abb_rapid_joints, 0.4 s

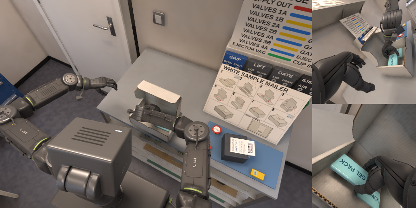R joints 78 -8 -106 76 44 -74 97, 505 149 884, -1 0 -100, 100 0 -1, 49, tips 13 10 104, 18 72 105, 4 72 105, -11 63 101, -23 67 92. L joints 72 91 -87 102 150 -38 -77, 475 366 1024, 28 -32 -90, -60 68 -43, 58, tips 13 -4 105, 18 -75 105, 3 -75 105, -11 -75 102, -23 -76 91. Torso joints 762. Base. Camera 49 -161 1838, 47 28 -84, 45 -89 -5
T_ROB_R: MoveAbsJ [78.0,-7.7,-106.2,75.9,43.7,-74.3,97.3], vmax, fine, tool0;
T_ROB_R: g_MoveTo 49.3;
T_ROB_R: Set_thumb [13.1,10.1,104.4];
T_ROB_R: Set_index [17.9,72.0,105.5];
T_ROB_R: Set_middle [3.6,72.2,105.3];
T_ROB_R: Set_ring [-10.8,63.3,101.3];
T_ROB_R: Set_little [-23.1,66.9,91.9];
T_ROB_L: MoveAbsJ [72.2,91.3,-86.5,101.8,149.9,-37.5,-76.9], vmax, fine, tool0;
T_ROB_L: g_MoveTo 58.0;
T_ROB_L: Set_thumb [12.7,-4.0,104.8];
T_ROB_L: Set_index [18.0,-74.6,105.3];
T_ROB_L: Set_middle [3.2,-74.7,105.1];
T_ROB_L: Set_ring [-10.8,-75.2,102.1];
T_ROB_L: Set_little [-22.9,-76.3,91.1];
Set_torso [762.2];
Set_base [0.0,0.0,0.0];

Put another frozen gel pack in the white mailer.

T_ROB_R: MoveAbsJ [68.0,-7.7,-102.4,69.6,33.4,-72.4,93.5], vmax, fine, tool0;
T_ROB_R: g_MoveTo 34.9;
T_ROB_R: Set_thumb [14.7,37.4,98.3];
T_ROB_R: Set_index [17.1,57.4,104.4];
T_ROB_R: Set_middle [3.2,60.0,103.1];
T_ROB_R: Set_ring [-10.7,63.5,101.3];
T_ROB_R: Set_little [-23.2,67.3,91.8];
T_ROB_L: MoveAbsJ [72.1,91.3,-86.6,101.7,150.1,-37.6,-77.1], vmax, fine, tool0;
T_ROB_L: g_MoveTo 57.7;
T_ROB_L: Set_thumb [12.4,-3.5,104.8];
T_ROB_L: Set_index [18.0,-75.2,105.4];
T_ROB_L: Set_middle [3.2,-74.6,105.1];
T_ROB_L: Set_ring [-10.8,-74.7,102.1];
T_ROB_L: Set_little [-22.8,-76.4,92.0];
Set_base [0.0,0.1,0.0];
